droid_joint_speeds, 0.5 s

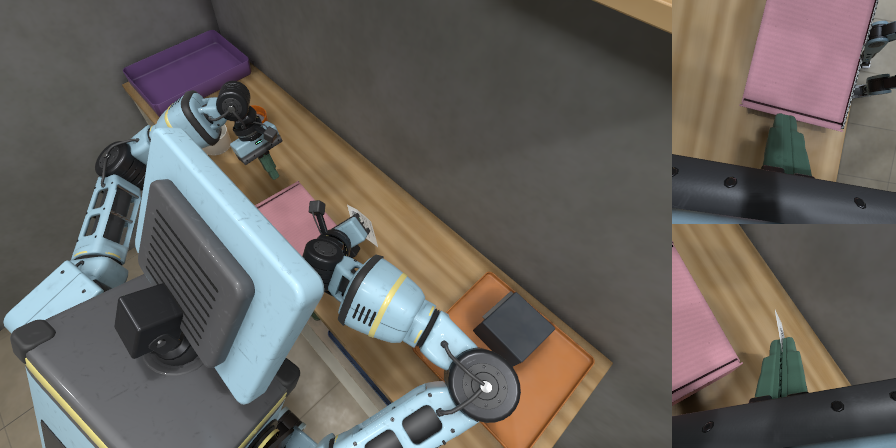R joints 141 32 -90 124 -128 81 35, 545 -56 193, 82 18 -54, 55 -53 65, 0. L joints 126 43 -71 84 -72 97 -61, 567 209 153, -3 -39 -92, -96 27 -9, 0. Torso joints 333. Base. Camera 172 -279 890, 42 31 -85, 58 -82 -1

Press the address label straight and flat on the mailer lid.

[-0.10, -0.38, 0.07, -0.24, 0.04, -0.45, -0.38, 1.00, 0.03, -0.44, -0.05, -0.33, 0.01, -0.02, 0.21, 0.99, 0.000, 0.000, 0.000, 0.000]
